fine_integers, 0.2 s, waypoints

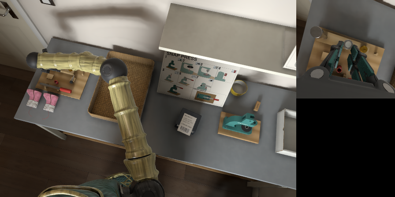R 935 30 97, 28 -20 -94, -58 -82 0, 24. Base. Camera 95 -223 1370, 32 -14 -94, -37 -93 1
93516,2991,9679,28459,-9075,5145,2372,0,0,0

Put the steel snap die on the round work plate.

91046,1064,12249,29132,-7238,5534,121,9,0,5
